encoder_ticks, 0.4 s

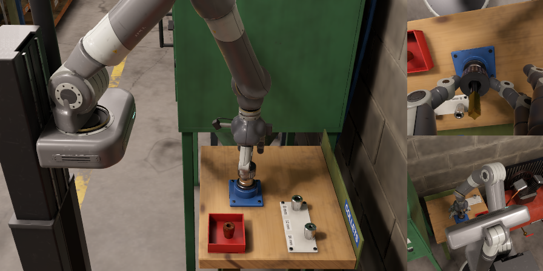R joints 9 36 26 123 -42 32 -46, 485 106 111, 0 0 -100, 15 99 0, 47, tips 0 -37 175, 30 95 176, 0 33 177, -30 95 176. Torso joints 906. Camera 420 -1082 1028, -4 82 -56, 100 5 0
2150,2463,2344,3451,1566,2407,1530,47,0,-37,175,30,95,176,0,33,177,-30,95,176,906

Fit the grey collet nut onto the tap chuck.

2032,2439,2210,3451,1745,2367,2004,32,0,-18,170,30,95,176,0,7,169,-30,95,176,906
